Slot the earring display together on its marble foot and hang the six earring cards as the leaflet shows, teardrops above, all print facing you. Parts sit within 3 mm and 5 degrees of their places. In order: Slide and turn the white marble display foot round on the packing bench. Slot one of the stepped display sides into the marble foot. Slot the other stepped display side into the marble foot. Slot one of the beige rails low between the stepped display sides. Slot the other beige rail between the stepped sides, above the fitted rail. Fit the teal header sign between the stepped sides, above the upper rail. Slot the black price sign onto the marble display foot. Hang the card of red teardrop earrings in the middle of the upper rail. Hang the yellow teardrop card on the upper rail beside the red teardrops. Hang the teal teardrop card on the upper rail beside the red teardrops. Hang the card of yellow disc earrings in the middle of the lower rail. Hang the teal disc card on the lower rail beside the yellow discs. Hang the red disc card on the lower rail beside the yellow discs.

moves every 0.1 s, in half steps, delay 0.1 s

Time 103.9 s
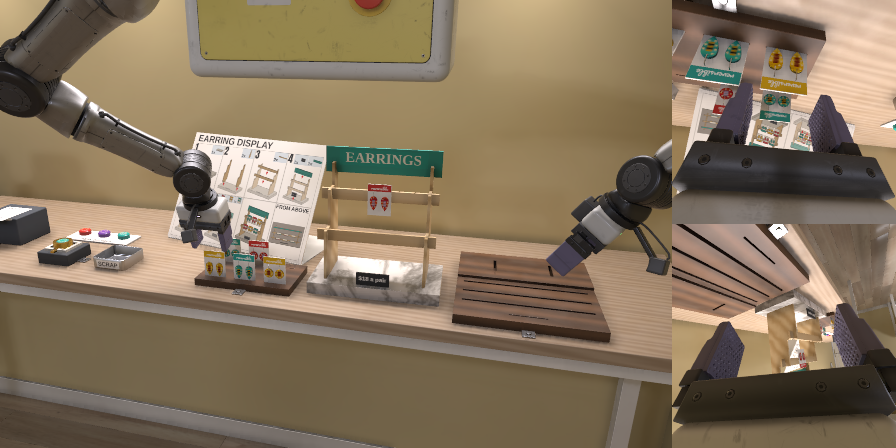C519 R598591470455582537436499423094e649487416 L433611532508594533403500525059e369519490

L500526500
L500516500
hold
hold
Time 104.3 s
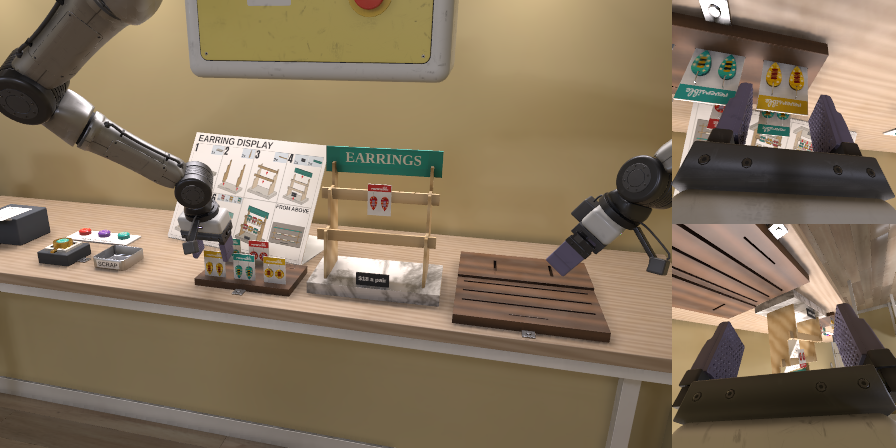C519 R598591470455582537436499423094e649487416 L433616533508594533403499525059e371522490

L500500500500500500495
hold
hold
hold
L500498500500500500495
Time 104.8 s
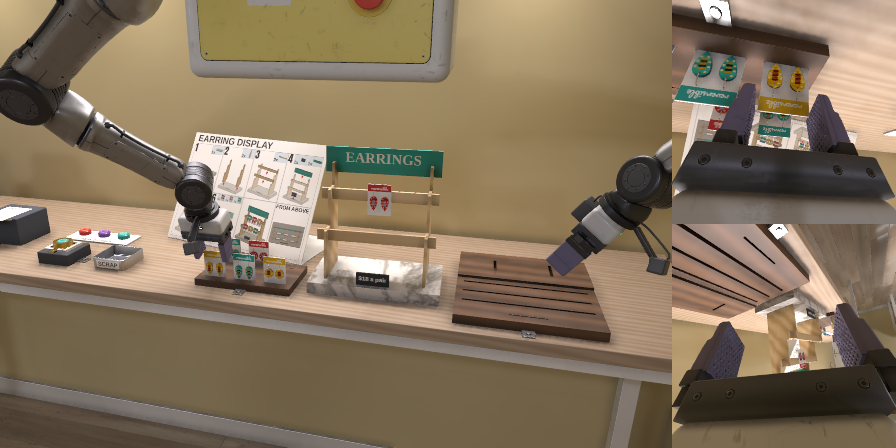C519 R598591470455582537436499423094e649487416 L433616533508594533403500525054e371523490

hold
L500496502500500500495
L500480504
L505460508
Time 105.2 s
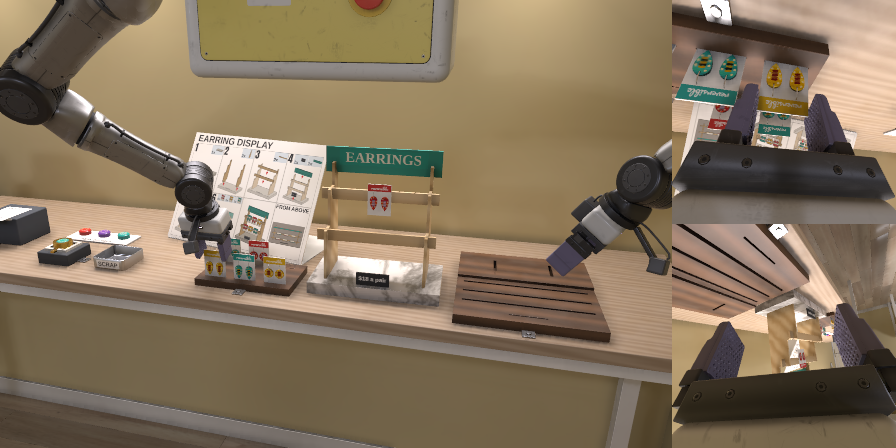C519 R598591470455582537436499423094e649487416 L433616533508594533403500525049e371522491

L522438522
L544428531
L568428523
L588438507500498500500
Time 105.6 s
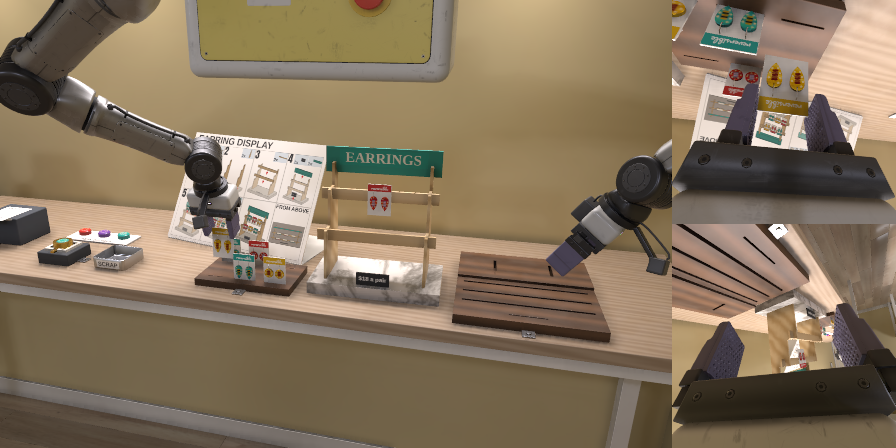C519 R598591470455582537436499423094e649487416 L440602538508594533403499525049e370519493

L597446490e544532533
L600452482
L600454478
L600456476
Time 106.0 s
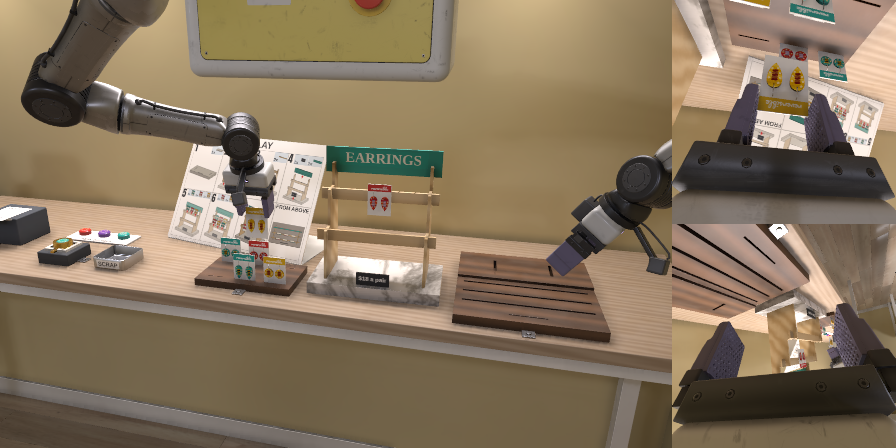C519 R598591470455582537436500423094e649487416 L457592536508594533403499524049e378525500

L602458474500498500500
L602460474e584546535
L604462474e592542535
L604466476502500500500e600540532
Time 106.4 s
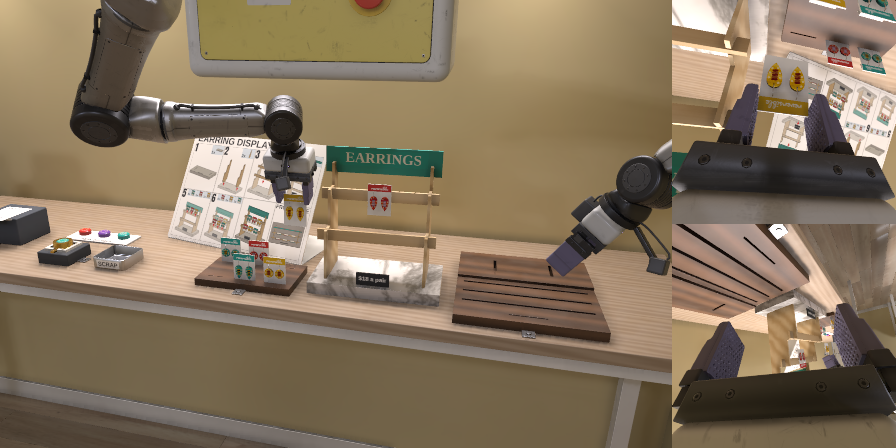C519 R598591470456582537436499423094e649487417 L481582530507594533403499523049e394535506

L606470478e606540526
L606472478e611534523
L608474480500498498500e613526519
L608476482e615520515
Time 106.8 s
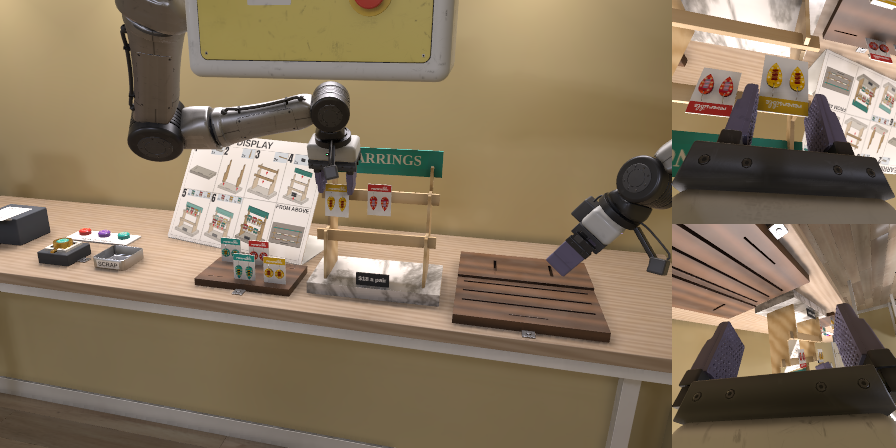C519 R598591470455582537436499423094e649487417 L503575525507594534403499523049e416543512

L609478486e617514513
L609480490e616506509
L604488500e608498504
L593498513e592492503
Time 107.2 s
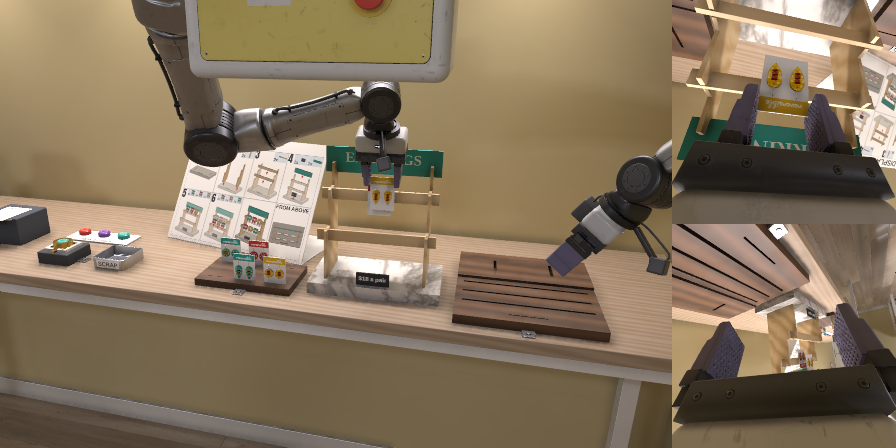C519 R598591470455582537436499423094e649488416 L523572522507594534403500522049e441546515

L564510523e560490503
L536514525e530492504
L513512517
hold
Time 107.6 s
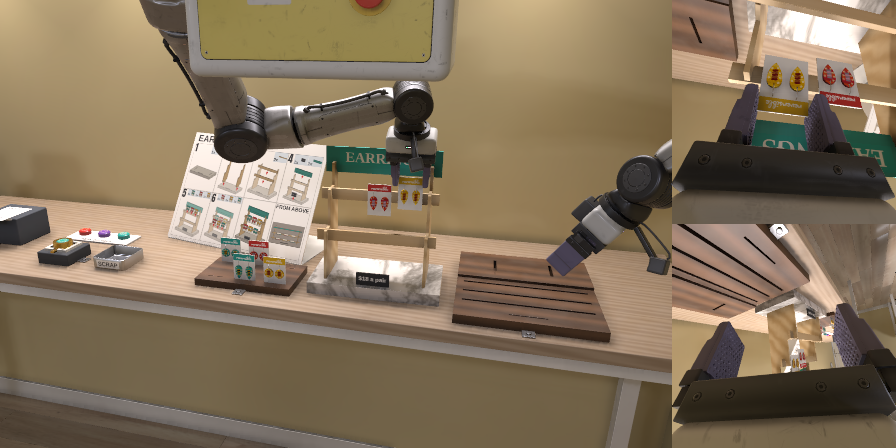C519 R598591470455582537436499423094e649487417 L538573526507594534403500522049e454544515

L500500502
hold
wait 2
L500506502
L500510504
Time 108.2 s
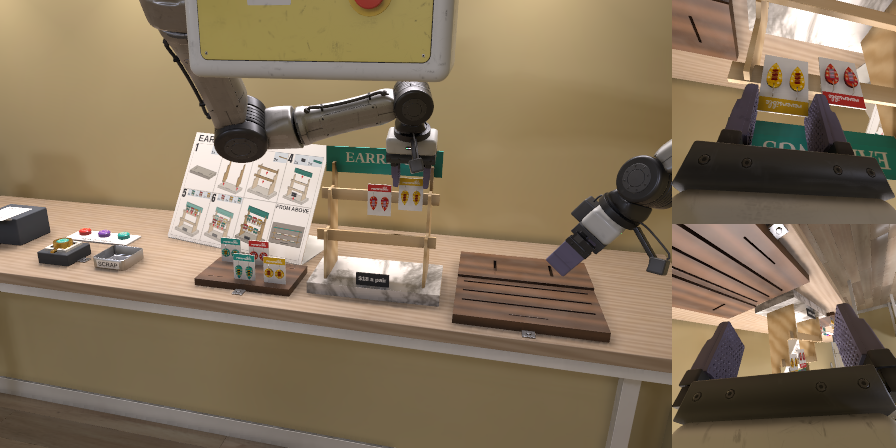C519 R598591470455582537436499423094e649487416 L539573527508594534403500523049e455544515

L498514502
L498514502
L500514500
L500512500
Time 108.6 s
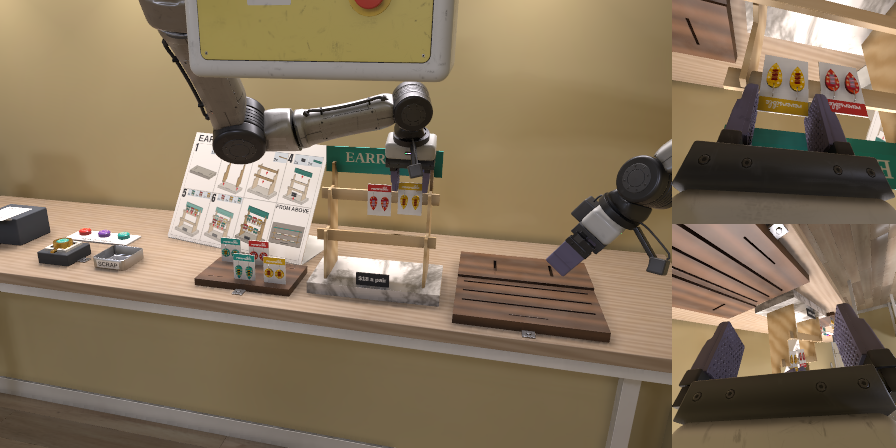C519 R598591470455582537436499423094e649487416 L538576528508594534403500522049e454545515

L500508500
hold
L500500500
hold
L500500500500498500510
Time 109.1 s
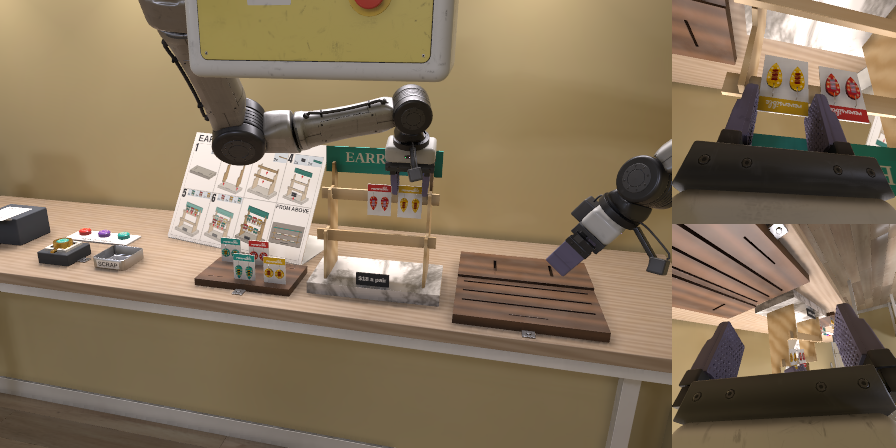C519 R598591470455582537436499423094e649487416 L538577527508594534403500522049e454545514

L500500500500498500504
L500496498
L498480494
L493464489
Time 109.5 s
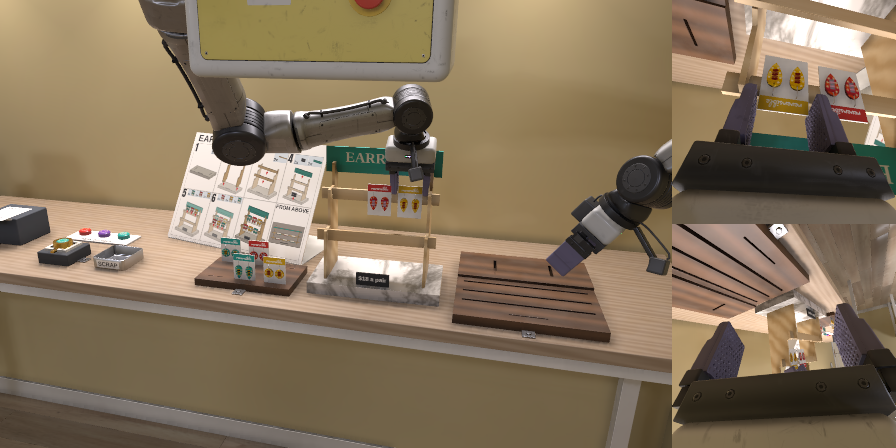C519 R598591470455582537436499423094e649487416 L538577527507594534402500522053e454545514

L469466488
L439484487
L409506489500502502500e412504499
L394524494500502502506e392502496
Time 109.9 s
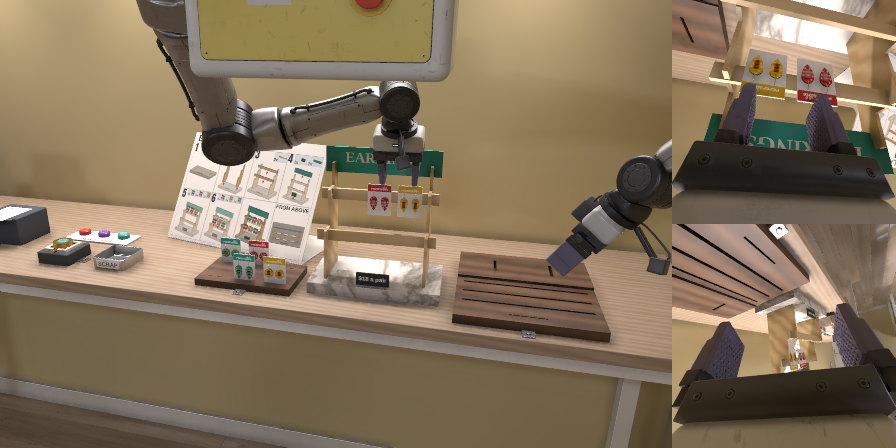C519 R598591470455582537436499423094e649487416 L530572525508594534402500522053e449546515

L390534497e383500487
L392540498498502500500e383496479
L392542500e384488475
L391542504e386482473
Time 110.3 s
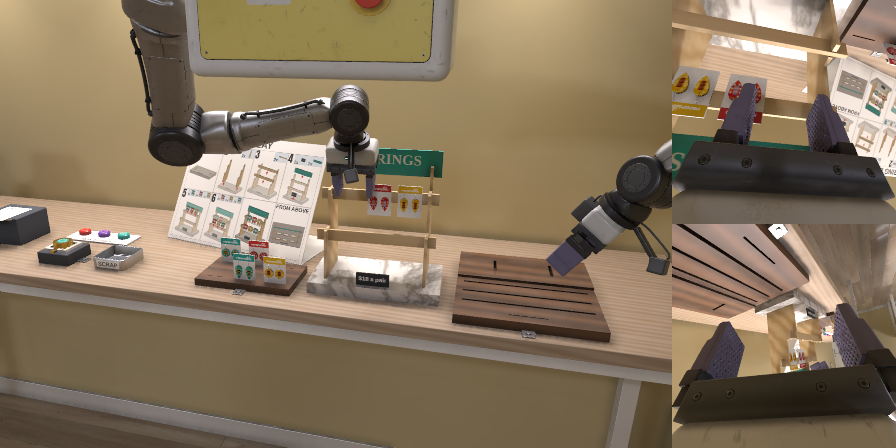C519 R598591470455582537436499423094e649487417 L507579524508594533403500523058e425545512

L393544506e390474471
L393544508498502500500
L393544508
L393546508
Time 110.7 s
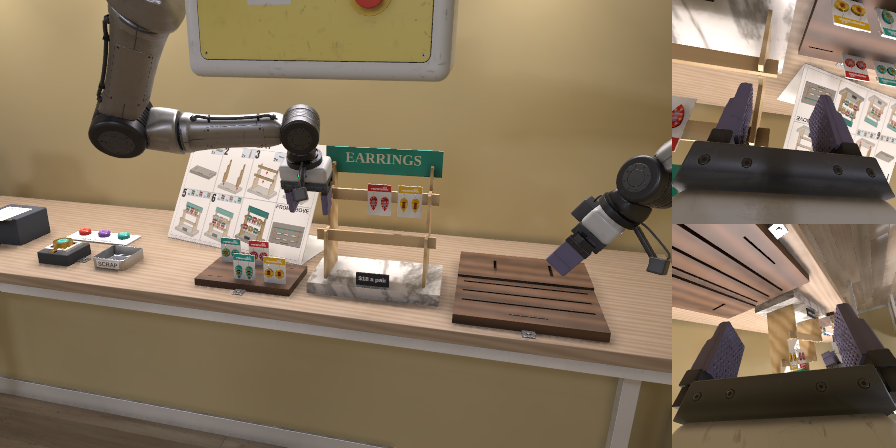C519 R598591470455582537436499423094e649487417 L484588525508594532403500524059e402540506

L395548508
L397550508500502500500
L401554508e436456473
L409558507
